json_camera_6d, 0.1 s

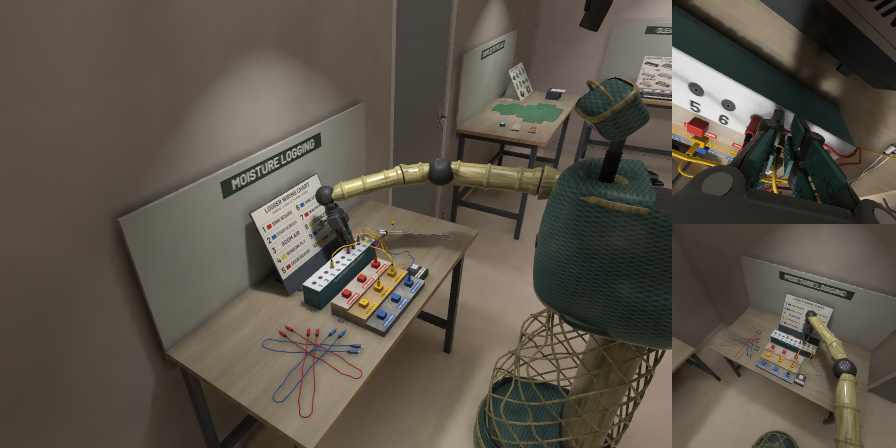R 52 78 1873, 41 85 34, 34 -49 80, 11. Base. Camera 1166, -5 -85 -52
{"arm": {"position": [0.052, 0.078, 1.873], "rotation": [-0.844, 0.211, 0.492, 0.344, -0.490, 0.801], "gripper": 0.011}, "base": [0.000, 0.000, 0.000]}

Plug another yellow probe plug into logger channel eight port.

{"arm": {"position": [0.052, 0.078, 1.873], "rotation": [-0.849, 0.204, 0.488, 0.343, -0.491, 0.801], "gripper": 0.000}, "base": [0.000, 0.000, 0.000]}
